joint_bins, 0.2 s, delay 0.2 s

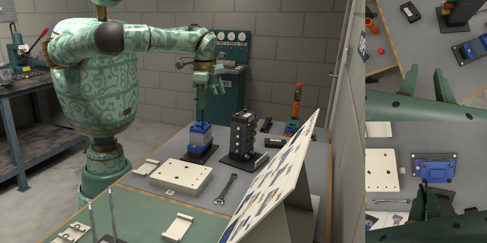R joints 110 19 -105 75 137 -101 72, 550 -105 202, 0 0 -100, -22 98 0, 5. L joints 106 55 -106 119 -127 59 24, 516 173 176, 48 -31 -82, -54 -84 0, 30. Torso joints 350. Base. Camera 908 -1000 506, -41 84 -35, 90 43 0

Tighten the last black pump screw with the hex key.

117 128 147 130 122 112 53 0 128 128 128 128 128 128 128 69 128 128 128 128
